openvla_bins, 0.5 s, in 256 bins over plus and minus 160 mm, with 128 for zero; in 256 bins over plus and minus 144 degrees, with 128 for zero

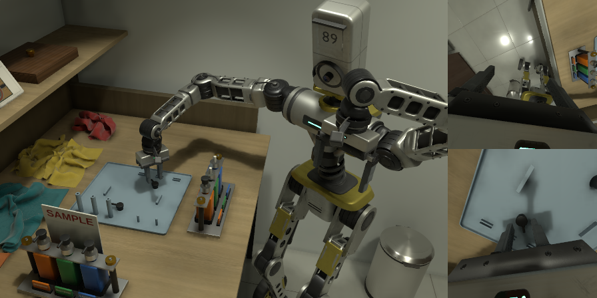R -260 107 1505, -4 83 55, -82 29 -50, 36. L 258 54 902, -4 83 55, -67 -43 61, 110. Base. Camera 977, 4 -83 -55

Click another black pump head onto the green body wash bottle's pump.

129 140 136 128 129 129 83 128 128 128 128 128 128 255 128 128 128
